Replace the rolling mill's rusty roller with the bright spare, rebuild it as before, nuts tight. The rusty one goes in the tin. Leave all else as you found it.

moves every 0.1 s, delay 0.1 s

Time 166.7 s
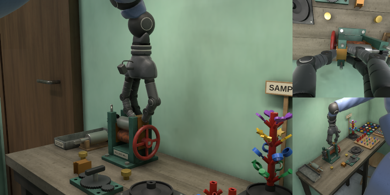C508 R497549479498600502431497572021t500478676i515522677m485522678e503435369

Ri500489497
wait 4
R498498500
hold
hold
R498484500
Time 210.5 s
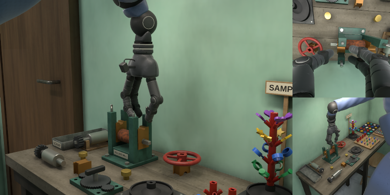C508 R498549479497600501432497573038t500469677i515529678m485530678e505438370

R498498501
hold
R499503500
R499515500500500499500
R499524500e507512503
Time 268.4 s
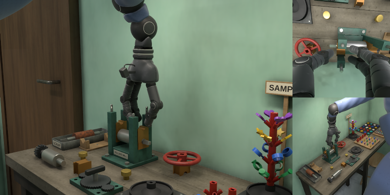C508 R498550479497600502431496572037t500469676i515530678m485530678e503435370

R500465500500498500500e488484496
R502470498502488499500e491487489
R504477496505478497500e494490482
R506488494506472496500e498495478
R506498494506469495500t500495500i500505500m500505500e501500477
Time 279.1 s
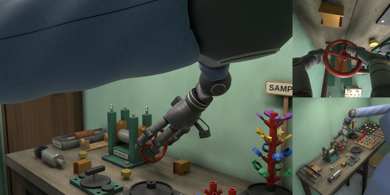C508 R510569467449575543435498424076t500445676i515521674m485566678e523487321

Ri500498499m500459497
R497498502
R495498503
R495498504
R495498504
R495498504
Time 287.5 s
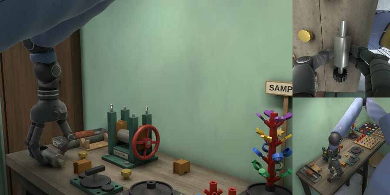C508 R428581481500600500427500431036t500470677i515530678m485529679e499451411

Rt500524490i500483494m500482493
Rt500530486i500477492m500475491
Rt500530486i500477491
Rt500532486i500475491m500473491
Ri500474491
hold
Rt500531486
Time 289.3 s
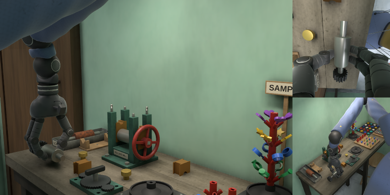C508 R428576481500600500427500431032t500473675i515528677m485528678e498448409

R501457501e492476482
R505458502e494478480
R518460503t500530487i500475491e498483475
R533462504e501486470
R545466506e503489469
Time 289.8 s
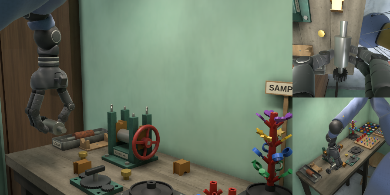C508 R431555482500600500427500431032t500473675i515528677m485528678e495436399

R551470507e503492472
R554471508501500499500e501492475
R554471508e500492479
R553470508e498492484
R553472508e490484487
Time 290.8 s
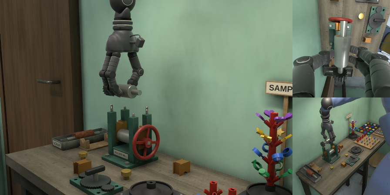C508 R485532490499600500428499431032t500473675i515528677m485528678e493425380

R500528501e511516506
R497527500e511516505
R497524500e510515505
R498513500e507510503
Rt500529488m500474490e503504501
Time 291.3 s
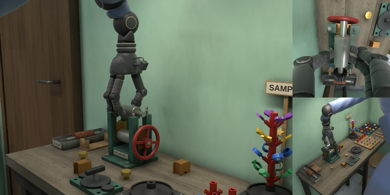C508 R486549490500600500428500431032t500473675i515528677m485528678e498433383

hold
hold
hold
R499498501501501500500
R499500501502501501500
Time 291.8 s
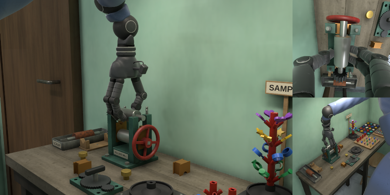C508 R486550490500600500428500431032t500473676i515528677m485528678e499434384

R499501500501500501500
R499500500
R498500501
R498501501
R498501500
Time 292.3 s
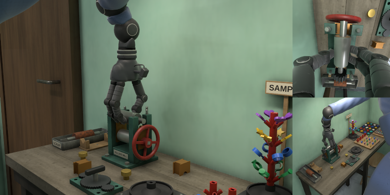C508 R486553490499600501427500431032t500473676i515528677m485528678e501436383

R499501500
R499500500
R499500500
R499500500
R499500500
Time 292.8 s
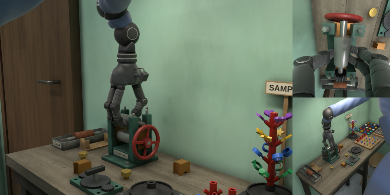C508 R486556490499600501427500431032t500473676i515528677m485528678e502437384

R498501500
R498501500
hold
hold
R499500500t500515495i500488496m500487496
Rt500501500i500499500m500499500
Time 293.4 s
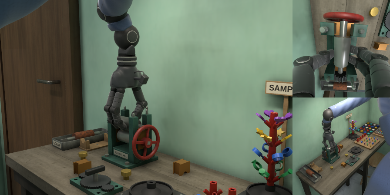C508 R486558490499600501427500431033t500472676i515528677m485528678e502439384

Rt500499500i500501500m500501500
Rt500498500i500503500m500503500
Rt500497500i500503500m500503500
Rt500493500i500507500m500507500
Rt500492500i500505500
hold
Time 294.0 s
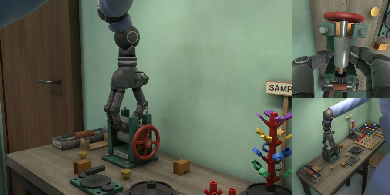C508 R487558490499600501427500431042t500467676i515533678m485533678e503439384

hold
hold
Rt500500501
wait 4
R498485501e495491498
R498471500i500501501
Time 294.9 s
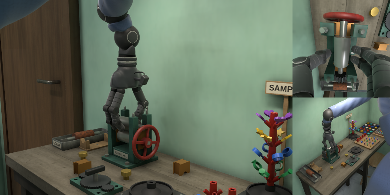C508 R486558490499600501427500431052t500462677i515536678m485537678e503439384

R497463499500502499500
R494467495500507500500t500505500i500496501m500495500
R485483488500519501500t500506500i500494500m500494500
R477502480499532501500t500506500i500494500e508507485
R472514477499539501500t500503499i500497499m500498499e512514486
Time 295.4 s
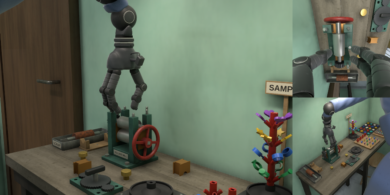C508 R484544487499600502419500442045t500465677i515534679m485534678e499432378

R471519476499540502500t500508498i500493498m500494498e515518487
R471521476500539502500t500501500i500499500m500498500e516519488
R471522476499540502500e516520489
R472521476499539502500e513519491
R473520476499538502500e512518492
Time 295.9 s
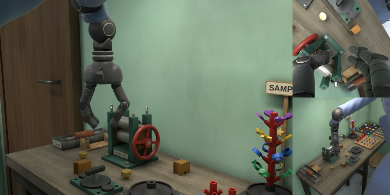C508 R469554474499600502401499512036t500470676i515529678m485529678e506440372

R474520477499538502500e512518493
R475523479499534502500e512519497
R479523484499527502500e510518500
R488514491500516501500
hold
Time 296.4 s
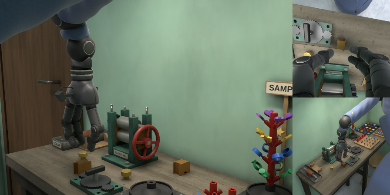C508 R457566462499600502428497569037t500469677i515530678m485530678e511449371

hold
hold
R500512501
R500524500499499500500
R500524500
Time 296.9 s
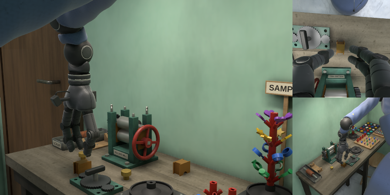C508 R456570461498600503431497572037t500469677i515530678m485530678e513451371

R499516501
R498507500500500500500
hold
hold
Rt500504500i500495500m500496500
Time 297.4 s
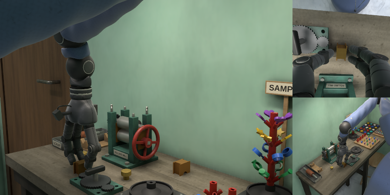C508 R456578461498600502430497572037t500469677i515530678m485530678e515456374

Rt500505500m500495500
Rt500505500i500494500m500495500
Rt500505500i500494500m500495500
Rt500505500i500495500m500495500
Rt500502499i500498499m500499499
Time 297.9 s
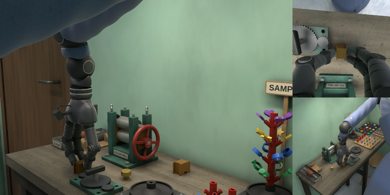C508 R456578461498600502430497572026t500475677i515524678m485524678e515456374

Rt500509496i500492497m500493497
Rt500517493i500486495m500488496
Rt500520492i500484494m500485495
R498499500t500521492i500483494m500485495
Rt500521491m500484494e500499498
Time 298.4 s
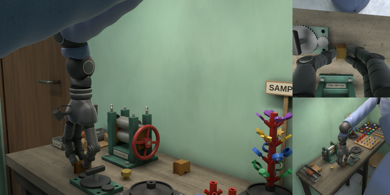C508 R456578461498600502430497572021t500478676i515521678m485522677e515456374

Ri500483494
Rt500520492m500484495
hold
hold
R499484500
R499470501
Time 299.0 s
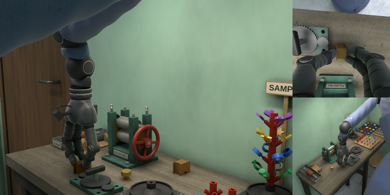C508 R456577461498600501430497572021t500478676i515521678m485522678e514456374

R499463501t500519493i500484495m500485495e491479487
R499462501e490479487
R499462501t500518493m500486495e491481487
R500463503i500485494e491483488
R506461511499500501500t500517494i500486495m500487496e489482495
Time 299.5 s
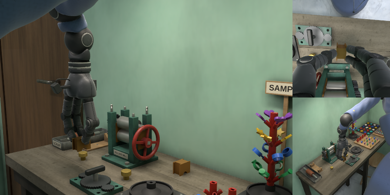C508 R457556462498600502430497572021t500478676i515521678m485522678e509443367

R513460521498500502500t500516494m500488496e489483503
R519462533498500502500i500487495e489485514
R523466540497500502500t500515494e482479523
R525468543497500503500i500488495m500489496e470466528
R526467543497500503500e463460530
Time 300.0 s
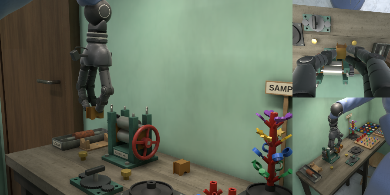C508 R466539477493600498431497572021t500478676i515521678m485522678e502435372

R527467543498500502500i500488496e467471535
R527471542498500502500t500516494i500487496m500488496e475485539
R521491531
R512513519499500500500
R504526508
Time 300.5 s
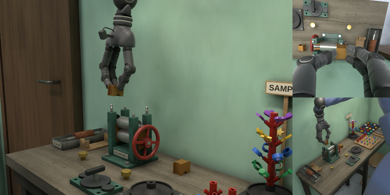C508 R479530498488599493431497572021t500478676i515522678m485522678e487423392

R500528503
R498517500
R498505500
hold
R498498500
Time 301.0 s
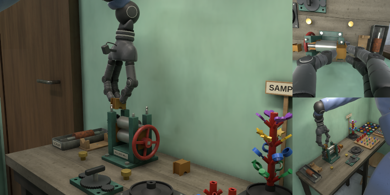C508 R479538499489599493431497572021t500478676i515522678m485522678e491428394

hold
hold
hold
R498499500
hold
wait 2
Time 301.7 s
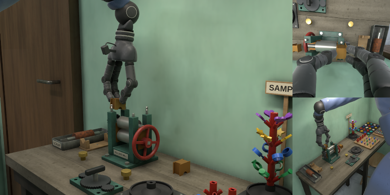C508 R479538498489599493431497572021t500478676i515522678m485522678e491428394

R499499501
R500501501500501501500
R501502501
R501502501
R500502501501500499500
R499502501502500498500
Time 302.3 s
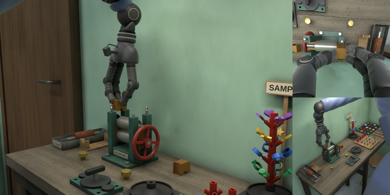C508 R480540499488599494431497573021t500478676i515521678m485522678e492430394

R498502500504500496500
R497502499504500495500e503500490
R496502498504500495500
R496503498504500496500
R497503499504500497500
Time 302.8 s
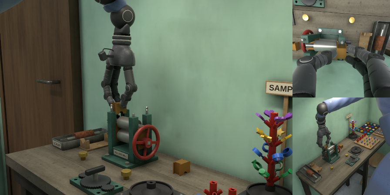C508 R479542498495600499431497573021t500478676i515522678m485522678e493430390

R498504500
R499503500t500515494m500489496
R499504500
R499504500
R499504500
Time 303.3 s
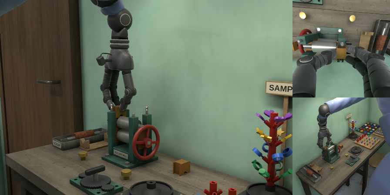C508 R479545498497600502431496572021t500478676i515522678m485522678e495431388

R499504501
R499504501
R499504501
R499504500e500501503
R499503500
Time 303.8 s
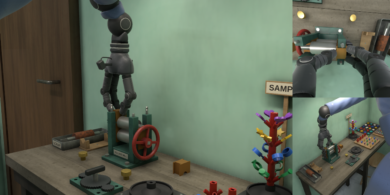C508 R479548498496600502431496572021t500478676i515522678m485522678e496433389

hold
R499500501t500516494i500486495m500487496
hold
hold
R499498500
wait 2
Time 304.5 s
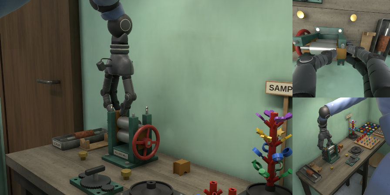C508 R479548498497600502431496572021t500478676i515522678m485522678e496432389

hold
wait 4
Rt500512496i500489497m500490497
Rt500504499i500496499m500497499
R499499500t500499500i500501500m500501500
Rt500498500i500502500m500502500
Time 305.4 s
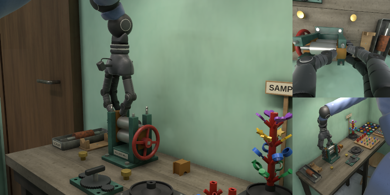C508 R479548498496600502431496572022t500478676i515522678m485522678e496432389

Rt500497500i500503500m500503500
Rt500496500i500504500m500504500
Rt500492500i500506499m500505500
Rt500492501i500504500
Rt500493501i500502500
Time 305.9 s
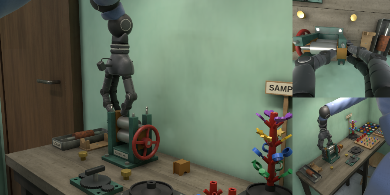C508 R479548498497600502431496572031t500473676i515527678m485527678e496432389

Rt500495501
Rt500496500
hold
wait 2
R499485500t500499501
R502471498
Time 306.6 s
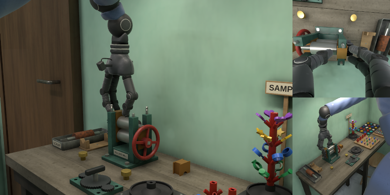C508 R479548498497600502431496572040t500467676i515529678m485530678e496432389

R515471487t500502501
R531481474t500503500e501492472
R543489465
R546494462500500499500
R547497461e507502466
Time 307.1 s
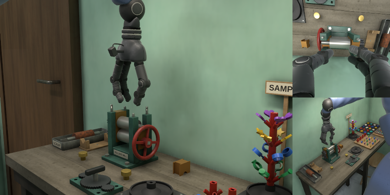C508 R495537486496600503431496572039t500468677i515529678m485530678e497428372

R547497462e504501469
R546496462499500499500e504502470
R545498462e505504472
R538507468e507508478
R528518476
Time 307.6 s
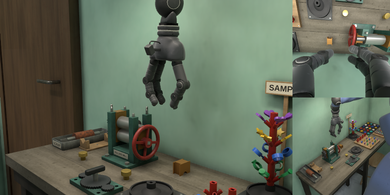C508 R521537466497600503431496572038t500468677i515529678m485530678e500430355

R514526488
R504528497
R499529501
R498530500e511515503
R498530500500500499500e510514503
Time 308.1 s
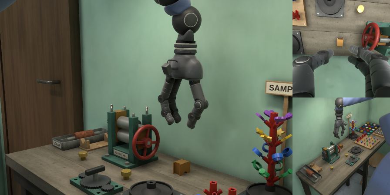C508 R527552461497600502431497572038t500468677i515529678m485530678e506438354

R498530500e511516503
R499530500e514523502
R499528500e518531498
R499516501e514525497
R499504500
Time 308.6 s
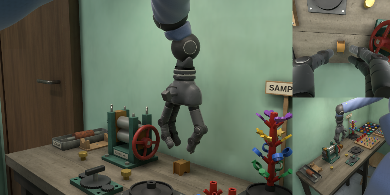C508 R527567461497600502431497572038t500468677i515529678m485530678e511446355

hold
hold
hold
hold
R499512500
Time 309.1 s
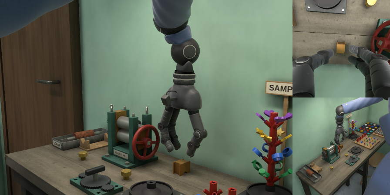C508 R526568461498600502431497572038t500468677i515529678m485530678e513449355

R499523500500501499500
R499524500
R499516500
R498507500
hold
